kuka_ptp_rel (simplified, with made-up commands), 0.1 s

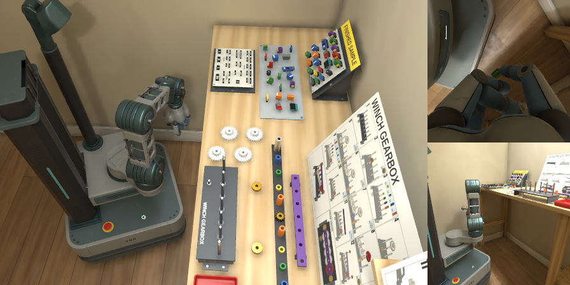R joints 60 -113 -4 124 1 60 74, 314 83 478, 0 0 -100, 93 -36 0, 0, tips 0 14 139, 17 0 160, 0 -20 98, -17 0 160. Torso joints 77. Base. Camera 178 -912 1725, 17 57 -81, 96 -29 -1

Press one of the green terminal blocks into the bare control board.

PTP_REL {A1 -0.03, A2 0.02, A3 -0.04, A4 -0.07, A5 0.00, A6 0.11, A7 0.01}
